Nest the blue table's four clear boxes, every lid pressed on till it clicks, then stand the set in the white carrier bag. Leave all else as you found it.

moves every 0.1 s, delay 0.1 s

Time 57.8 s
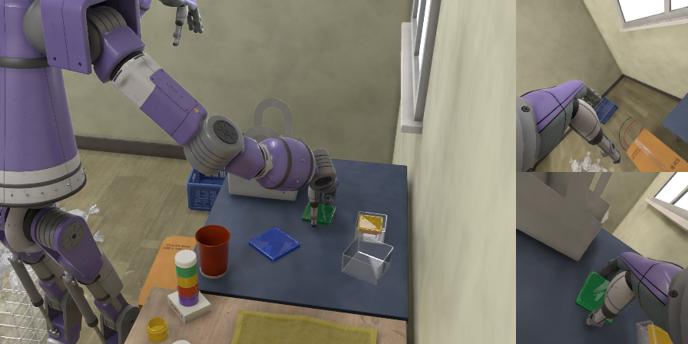C532 R538734583500600501531499595075t515501625i524590626m506591625r490540566e477653526 L451649676500600500454500411096t515512623i521394624m504394625r487393622e377643649

Rt500503500i500501500m500495500
Rt501508500i500497500
Rt502526499i499488500m500488499r500500498
Rt503543494i498478499m500480497r500500497
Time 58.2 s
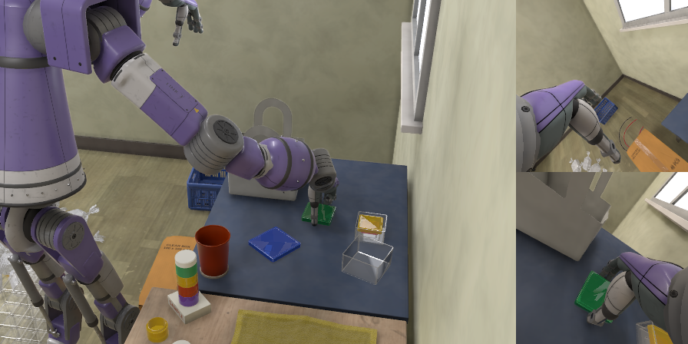C532 R538734583500600501531499595072t515503624i524589625m506589625r490540566e477653526 L451649676500600500454500411096t515512623i521394624m504394625r487393622e377643649

Rt503548491i498476498m500477496
Rt503548490i498474497m500476495r500500497
Rr500500497
hold
Rr500500497
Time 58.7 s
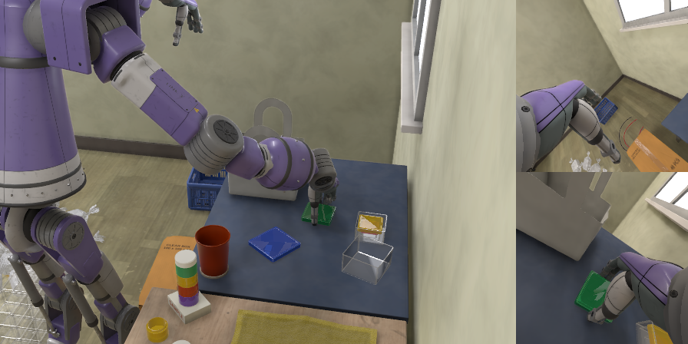C532 R538734583500600500532500595069t515504625i524588625m506588625r490540561e477653526 L451649676500600500454500411096t515512623i521394624m504394625r487393622e377643649

R500497499500501500500
R501489498500503500500
R504481497500507499500i498475497r500501498
R506479496500512499500e507478480
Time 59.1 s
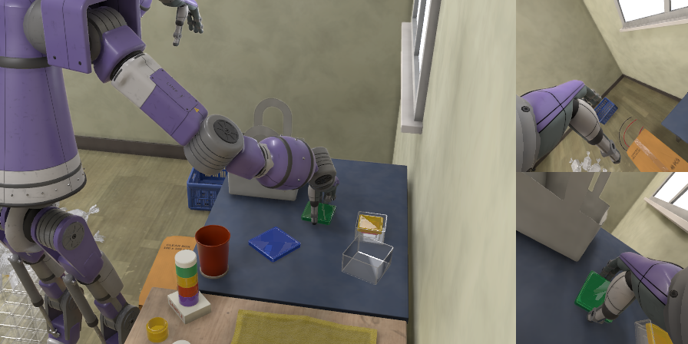C532 R539731583501600500535500594069t515504625i524588625m507588625r490540559e478650522 L451649676500600500454500411096t515512623i521394624m504394625r487393622e377643649

R507480495500516499500e508476481
R508483494500518499500r500501499
R509485494501518498500
R510487494501518498500
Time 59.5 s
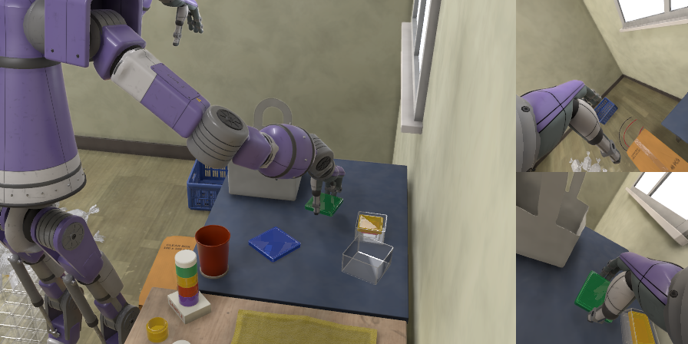C532 R542723580503600500556499583069t515504625i524588625m507588625r490542557e480640515 L451649676500600500454500411096t515512623i521394624m504394625r487393622e377643649

R510488494500518499500m499476495r500501499
R511489494500518499500
R511491493500518498500
R511491492500519498500
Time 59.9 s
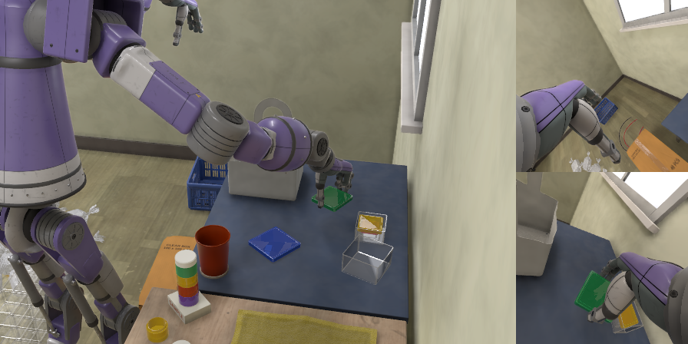C532 R547718578505600499575497566069t515504625i524588625m506588625r490543556e478641513 L451649676500600500454500411096t515512623i521394624m504394625r487393622e377643649

R511491492500519498500
R511491493499518498500
R512492493499518498500
R512493493499518498500
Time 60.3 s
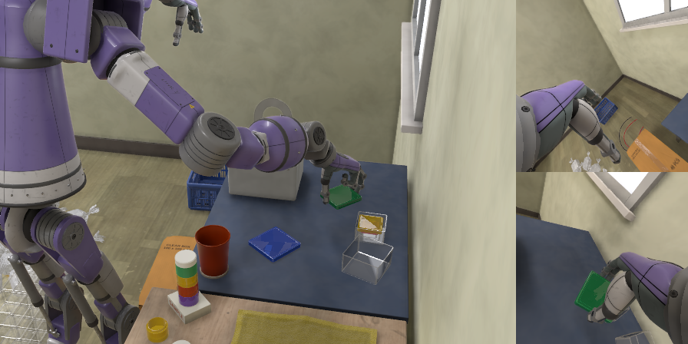C532 R551714574507600497590495543069t515504625i524588625m506588625r490543556e475647514 L451649676500600500454500411096t515512623i521394624m504394625r487393622e377643649

R512493492499518498500
R512493492499518498500
R513493492499518498500
R514494492498518498500
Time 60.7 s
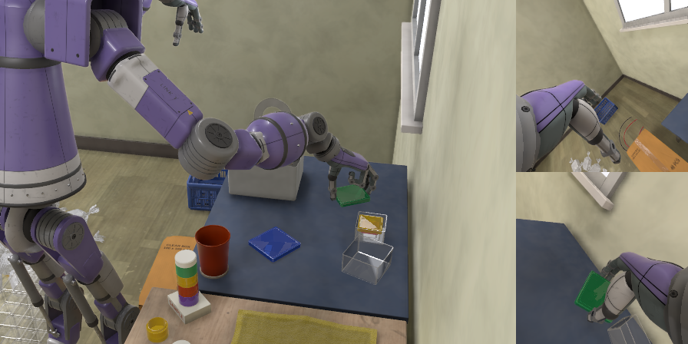C532 R557711571509599494598492517069t515504625i524588625m506588625r490543556e475651519 L451649676500600500454500411096t515512623i521394624m504394625r487393622e377643649

R515496491498518499500
R516498490498518499500
R516501490498517499500
R515505491499514499500
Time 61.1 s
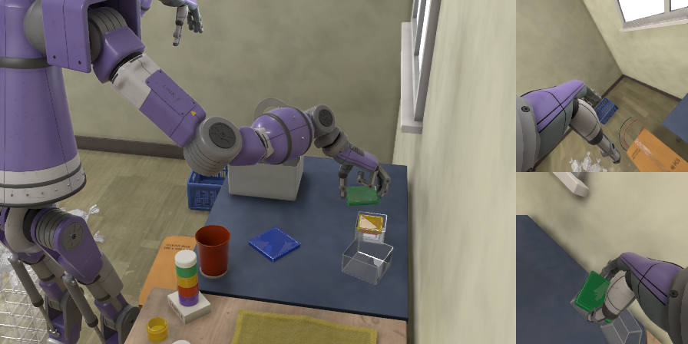C532 R564709566508599489599491490069t515504625i524588625m506588625r490543556e477653527 L451649676500600500454500411096t515512623i521394624m504394625r487393622e377643649

R511508493499511499500
R506510496499506499500
R502508499
R500504500
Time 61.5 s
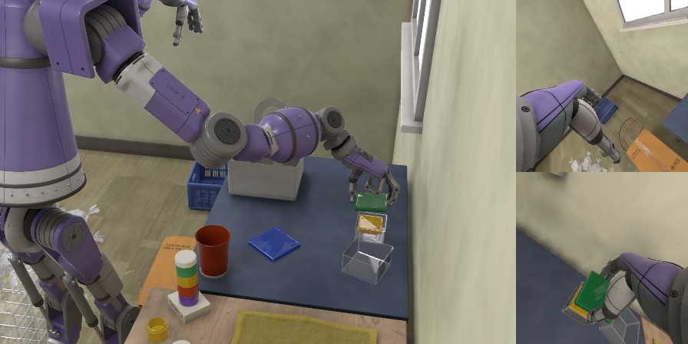C532 R568713564507599487597490477069t515504625i524588625m506588625r490543556e478654533 L451649676500600500454500411096t515512623i521394624m504394625r487393622e377643649

hold
hold
R500511499500500498500
R500521499
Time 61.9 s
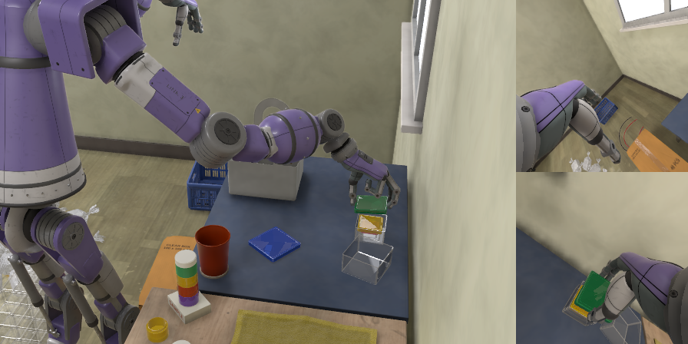C532 R568713564508599487597489477069t515504625i524588625m506588625r490543556e478655534 L451649676500600500454500411096t515512623i521394624m504394625r487393622e377643649

R500521500500500498500
R501514500
R500510500
R500507500
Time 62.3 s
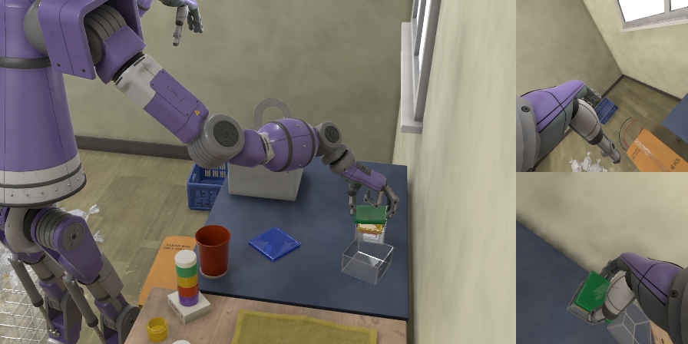C532 R568722563510599487596487477069t515504625i524588625m506588625r490543556e477657537 L451649676500600500454500411096t515512623i521394624m504394625r487393622e377643649

R500504499
hold
R502500497
R503500495
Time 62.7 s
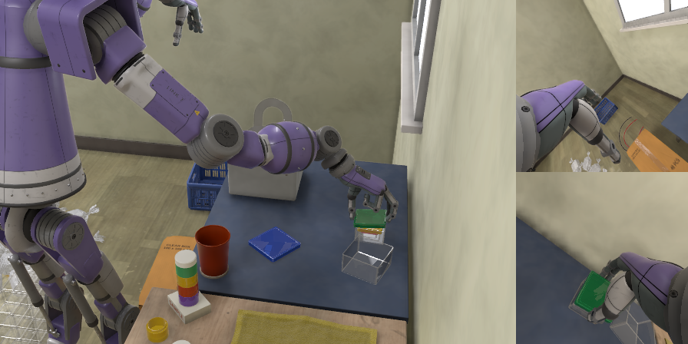C532 R568723563510599487596487477069t515504625i524588625m506588625r490543556e477657537 L451649676500600500454500411096t515512623i521394624m504394625r487393622e377643649

R503500495501500501500
R503501495
R503501496503500502500
R502502497505500503500
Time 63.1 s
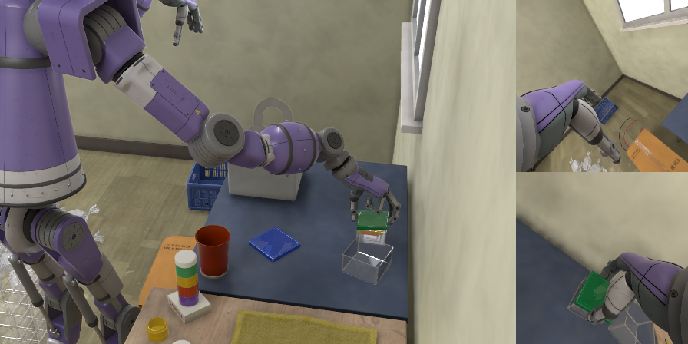C532 R569723561509599488597488477069t515504625i524588625m506588625r490543556e478656537 L451649676500600500454500411096t515512623i521394624m504394625r487393622e377643649

R501503497506500504500
R501503498506500504500
R501502499505500503500
R500502499504500502500
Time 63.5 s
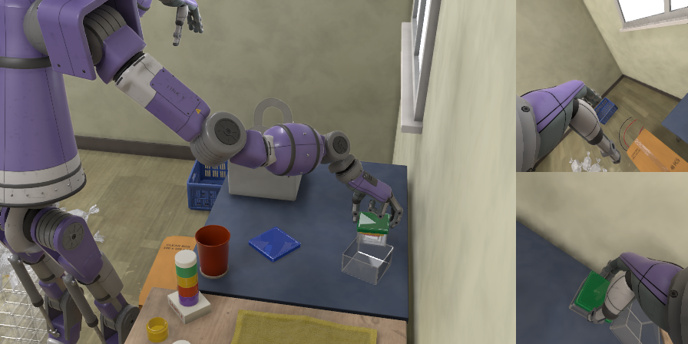C532 R570725560504600497597496476069t515504625i524588625m506588625r490543556e479655536 L451649676500600500454500411096t515512623i521394624m504394625r487393622e377643649

hold
hold
hold
R500503500
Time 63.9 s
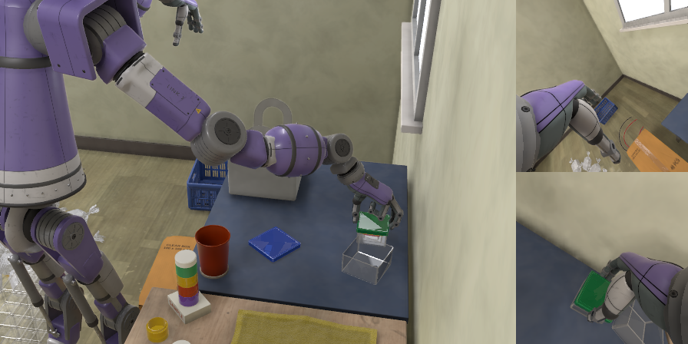C532 R569725560503600499597497476069t515504625i524588625m506588625r490543556e479655536 L451649676500600500454500411096t515512623i521394624m504394625r487393622e377643649

R500505500t502548489i499475497
R500507500
R500508500
R499510500
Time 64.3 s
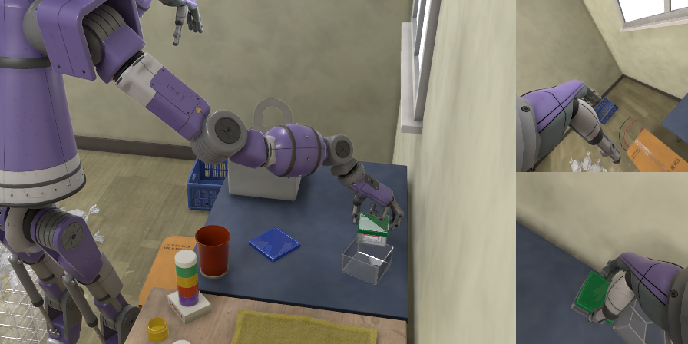C532 R570726560503600500597497476069t514504624i524587625m506588625r490543556e479655538 L451649676500600500454500411096t515512623i521394624m504394625r487393622e377643649

R499512500
hold
hold
hold
R500504499
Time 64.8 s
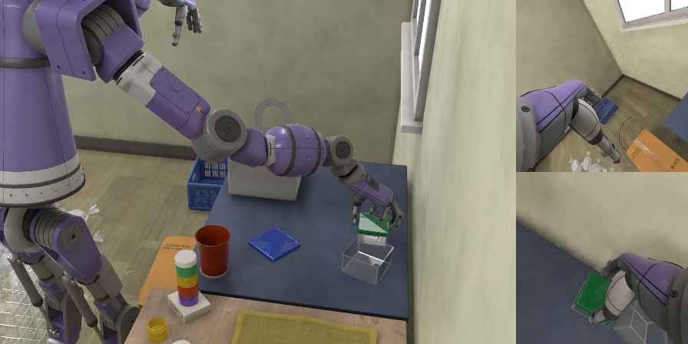C532 R570726561503600500597497476069t513503624i524587625m506587625r490543556e479655539 L450649676500600500454500411096t515512623i521394624m504394625r487393622e377643649

R501498498500500500500
R501490497500500499500
R500480497500501499500e500494483
R498468494500503499500
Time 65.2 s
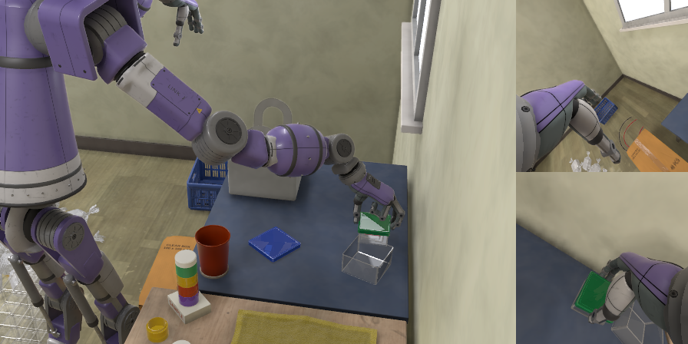C532 R570722559503600499597497475069t513503624i525587625m506587625r490543556e479654534 L451649676500600500454500411096t515512623i521394624m504394625r487393622e377643649

R496462489500505500500t506549490
R494462480500507500500
R491464473500509501500
R489469466500510501500
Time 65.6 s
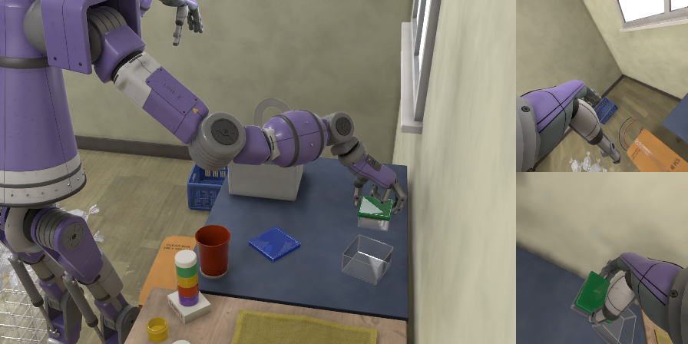C532 R567706552503600499594497465069t514503624i525587625m506587625r490543556e478649522 L451649676500600500454500411096t515512623i521394624m504394625r487393622e377643649

R488475462500510500500
R488487462499510500500
R489499466499508501500
R492510474500506501500
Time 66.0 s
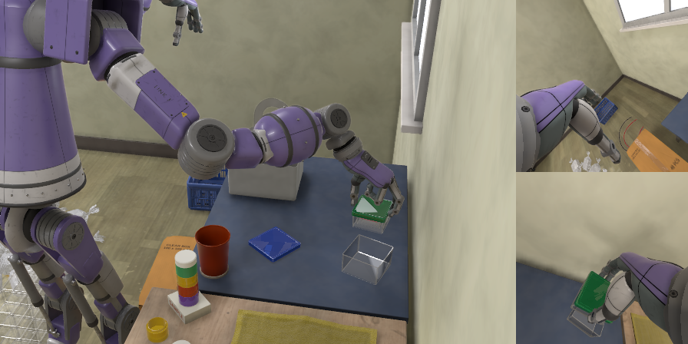C532 R562700536503600499588497453069t514503624i525587625m506587625r490543556e473648512 L451649676500600500454500411096t515512623i521394624m504394625r487393622e377643649

R495518483500505501500
R497520491
R499518496500502500500
R500512499
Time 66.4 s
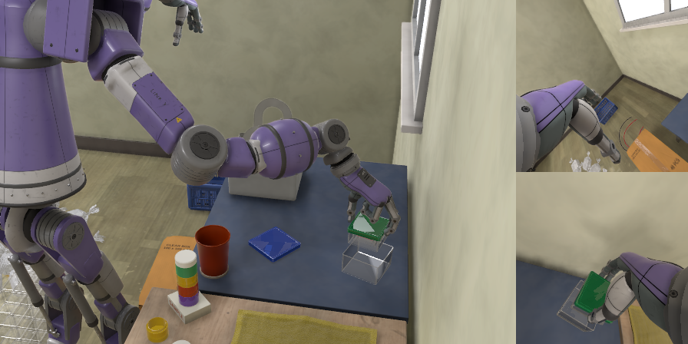C532 R561707531502600499586498448069t514503624i525587625m506587625r490543556e470651512 L451649676500600500454500411096t515512623i521394624m504394625r487393622e377643649

hold
hold
hold
R501506500500501500500
R501514500501502500500
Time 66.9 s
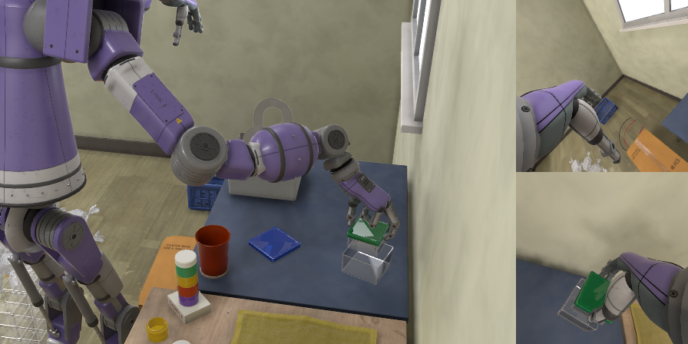C532 R561709531502600499585497448069t514503624i525587625m506587625r490543556e470652513 L451649676500600500454500411096t515512623i521394624m504394625r487393622e377643649

R501519500t503549490
R500521499
R500518500
R500512500
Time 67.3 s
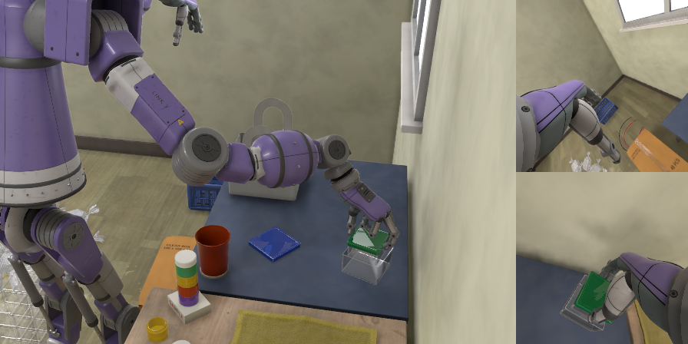C532 R561717531502600500584498446069t513503624i525587625m506587625r490543556e470654516 L451649676500600500454500411096t515512623i521394624m504394625r487393622e377643649

R501507500
R500506500
Re501498499
hold
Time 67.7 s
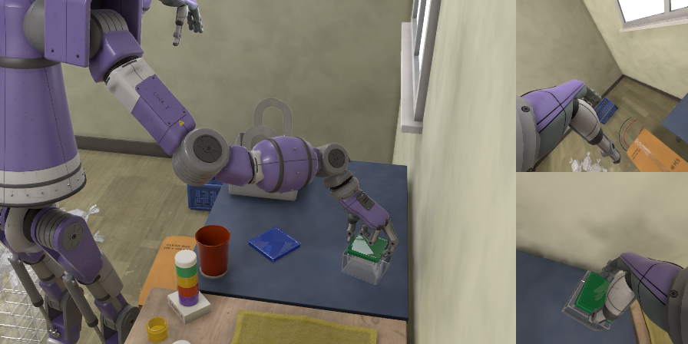C532 R561720531502600500584498446069t513503624i525587625m506587625r490543556e471654517 L451649676500600500454500411096t515512623i521394624m504394625r487393622e377643649

hold
hold
R500501500t503538495i498483499m499483497
Rt501513500i499494500m500494499
R500501500t500499500i500501500m500501500
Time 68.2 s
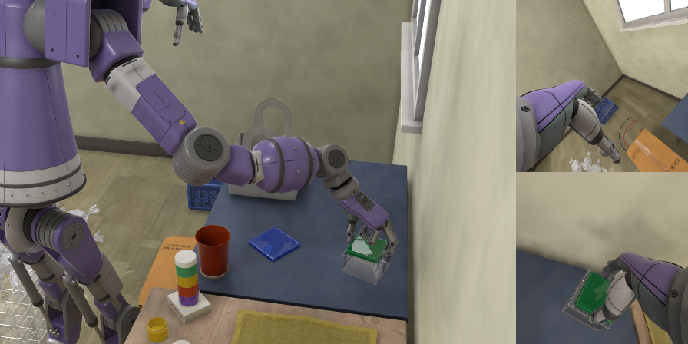C532 R561720531502600500584498446070t513503624i524587625m506588625r490543556e471654517 L451649676500600500454500411096t515512623i521394624m504394625r487393622e377643649

R500501500t500499500m500501500
Rt500499500i500502500m500502500
R500498500t500499500i500502500m500502500
R499491500t500496500i500506500m500505500r500499502
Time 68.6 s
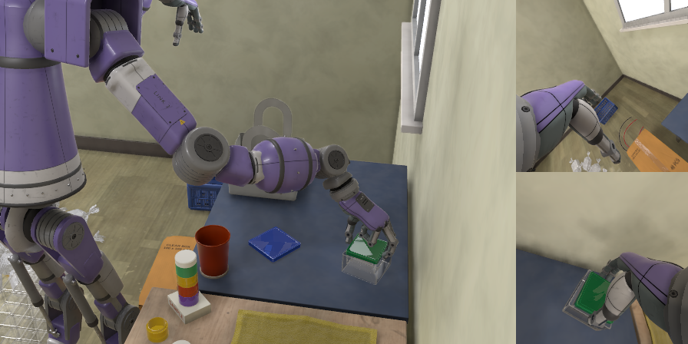C532 R561721531502600500584498446075t513500624i524589625m506590625r490543556e471654517 L451649676500600500454500411096t515512623i521394624m504394625r487393622e377643649

R497485501t501492500i500511500m500510500r500499505
R488483504500501500500t502489499i499511500m500514500r500499505
R478484508500502500500i499509500m500512501r500499505
R466490513500504500500i500506499m500507500r500499505
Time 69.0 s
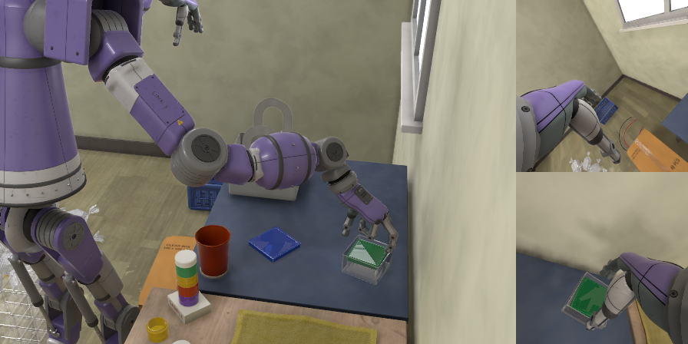C532 R558715532503600500584498446096t514490624i524601625m507602625r490542560e467654512 L451649676500600500454500411096t515512623i521394624m504394625r487393622e377643649

R457495517500507500500r500499505
R452499519500509500500r500499503
R452501519500509500500i500501500e478514497
R452503520500509500500e479513499
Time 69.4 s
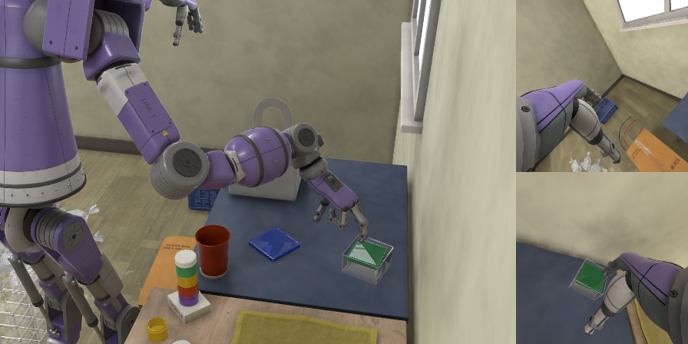C532 R540712540504600499578497437096t515488623i524606624m507606625r490540566e457660509 L451649676500600500454500411096t515512623i521394624m504394625r487393622e377643649

R452504519500510500500e479515504
R452505519500509500500e478516506
R454507519499508500500e479515507
R461510516500506501500e482513508
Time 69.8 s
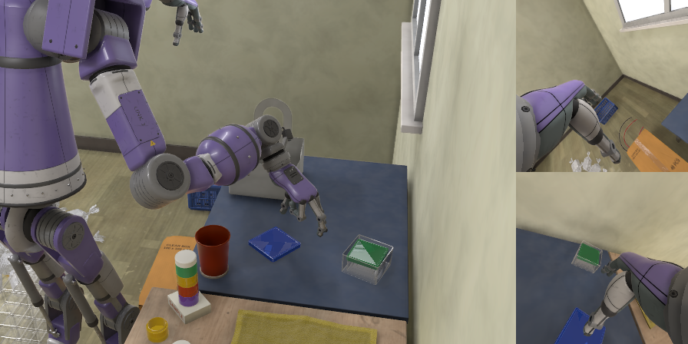C532 R519714548505600499569496428096t515488623i524604625m507606625r490540566e448666511 L451649676500600500454500411096t515512623i521394624m504394625r487393622e377643649

R472512512500504501500e486509507
R485513506
R494510503500501500500
hold
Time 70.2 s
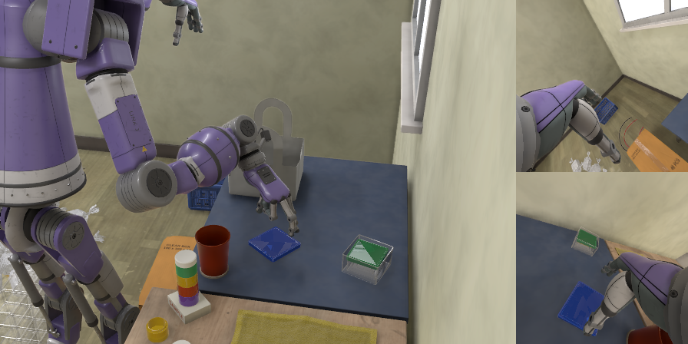C532 R509718552504600498565496424096t515488623i524604625m507606625r490540566e443669513 L451649676500600500454500411096t515512623i521394624m504394625r487393622e376642649

R500502500
hold
R500500500
hold
Rt500497499i499506498m500502500r500500501
Rt499489495i499514493m499508496r500500513
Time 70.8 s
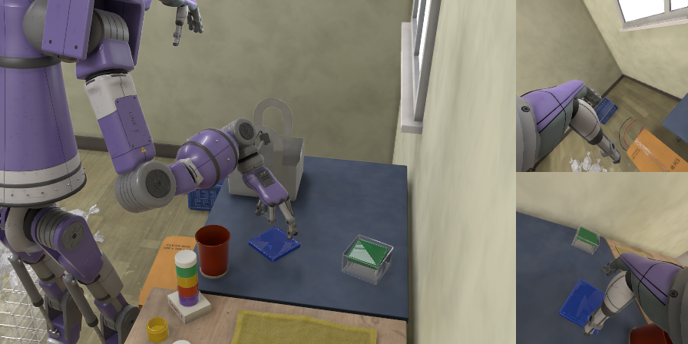C532 R509719552504600498565496424096t515488623i524604625m507606625r490540566e443669513 L451649676500600500454500411096t515512623i521394624m504394625r487393622e376642649

Rt499482490i498520488m498513492r497525542
Rt502480486i498519486m498519486r496562547
Rt503486488i498516487m498513489r495588523
Rt502492492i499507492m499511491r500569499
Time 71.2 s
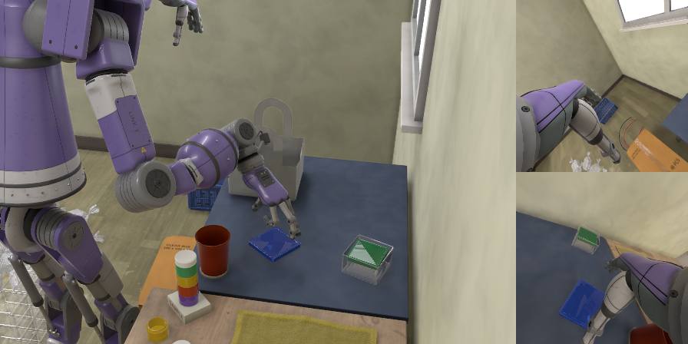C532 R509719552504600498565496424096t515468612i521624615m505623615r486577615e443669513 L451649676500600500454500411096t515512623i521394624m504394625r487393622e376642649

Rt498497497i500504495
Rt498499499r502511494
R500502500t499503502i500495504m500497503r501498502
R500510501t500508507i500489509m500491508r500490508
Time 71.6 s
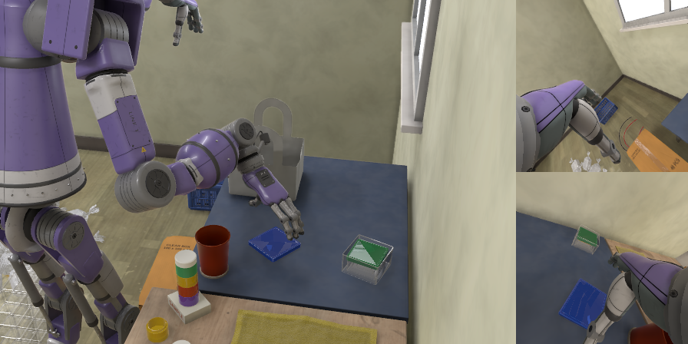C532 R509719552504600498565496424096t515464607i521629608m504630609r487630606e443669513 L451649676500600500454500411096t515512623i521394624m504394625r487393622e376642649

R500519502t500512509i500488510m500488510r500487510
R500525501500500501500t500511508i500487509m500488509r500488509
R500526500t500508505i500487508m500487508r500488508
R500524500t500505503i500493504m500492505r500495503
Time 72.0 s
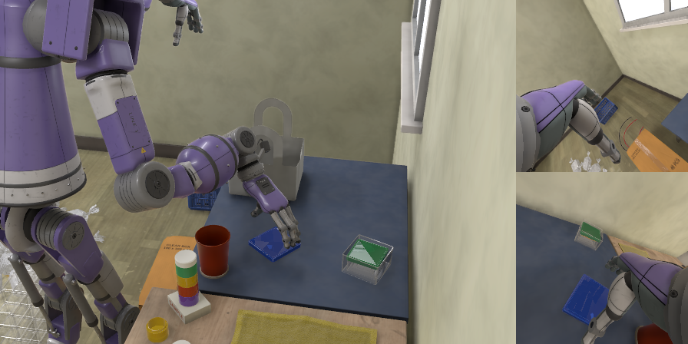C532 R509728552503600498565497424096t515476616i521615619m504617620r487616616e442671516 L451649676500600500454500411096t515512623i521394624m504394625r487393622e376642649

R500518500t500504502i500494503m500494503r500494503
R500511500t500504502m500496502e501501501
R500507500t500507504r500497502e502500500
Rt500501500i500497501
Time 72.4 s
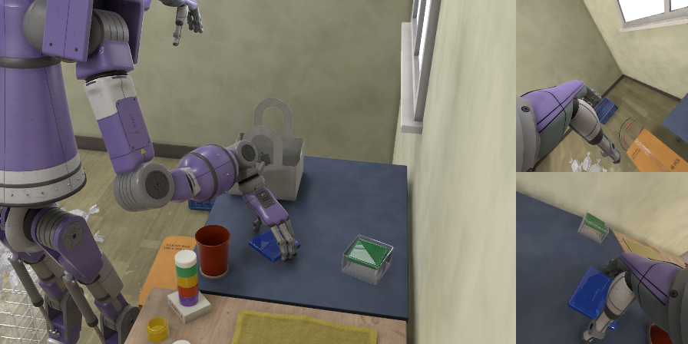C532 R509735552503600498565496424096t515481619i521607623m504609624r488609620e442672517 L451650676500600500454500411096t515512623i521394624m504394625r487393622e377643649

R500502500501500500500t500518504i500487504m500492502
Rt501535504i500479505m501486502
Rt501536504i500481504
Rt501525504m500488501r500496500
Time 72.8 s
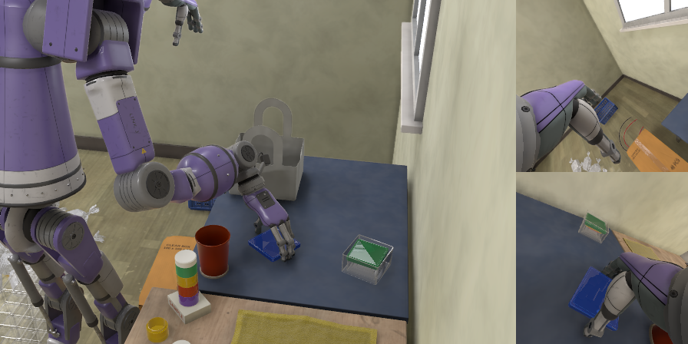C532 R509734553504600499565497424091t514492623i521595627m504602625r488608621e442672517 L451649676500600500454500411096t515512623i521394624m504394625r487393622e377643649

Rt501515503i499488501m500494500r500487500
R499503499t502528502i499479501m500492500
R498501499t502539500i499474501m500490500
R498500499t502540499r500492501
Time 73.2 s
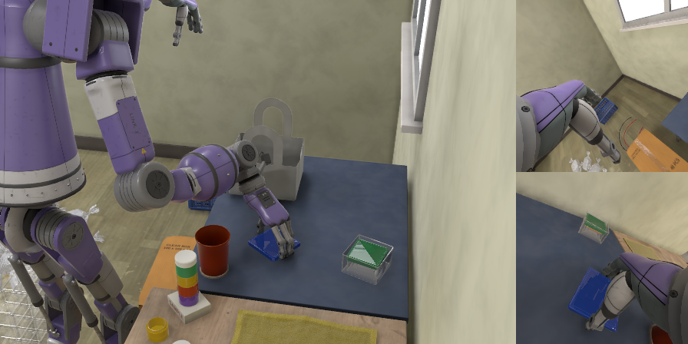C532 R509734553503600499565497424087t515494624i521595627m504597625r488597621e442672517 L451649676500600500454500411096t515512623i521394624m504394625r487393622e377643649

Rt502549500i499467497m500484499r500492501
Ri499466496
Rt501549499
Ri499470497m500487499
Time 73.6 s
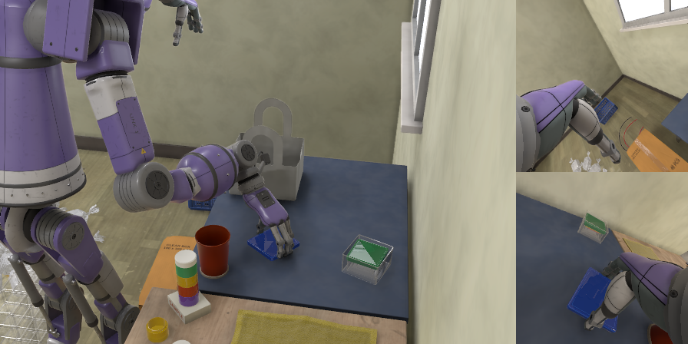C532 R509734552503600499565497424086t515492624i521593626m504594625r487594622e442672516 L451649676500600500454500411096t515512623i521394624m504394625r487393622e377643649

R500502500
hold
hold
R502493499t500551500m501488500
R506483498500500500500
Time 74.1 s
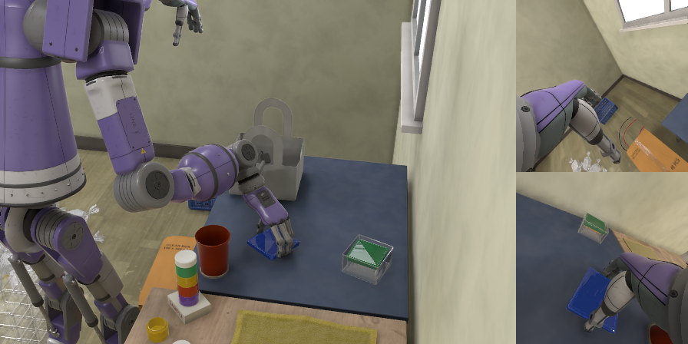C532 R509732552503600499565497424086t515492624i520593626m504594625r487594622e442672516 L451649676500600500454500411096t515512623i521394624m504394625r487393622e377643649

R516473495500498500500
R526468491499497500500
R535468487498495500500t503544496m500486498r500494500e526484491
R540472485497493500500t501490498i501507502m500492501r500486500e528481491
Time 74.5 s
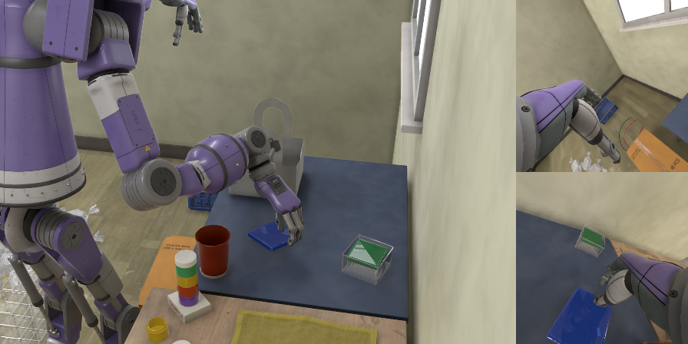C532 R519720549503600498568497427017t515541625i520564623m504581625r487589622e449667513 L451649676500600500454500411096t515512623i521394624m504394625r487393622e377643649

R543475484496492500500t500480500i501509502m500492501r500485500e527481493
R528485490t499474501i501514502m500501501r500494500
R510495496499498500500t500479500i500513500m500508500r500506499
Rt500482500i500516500m500514500r500513500
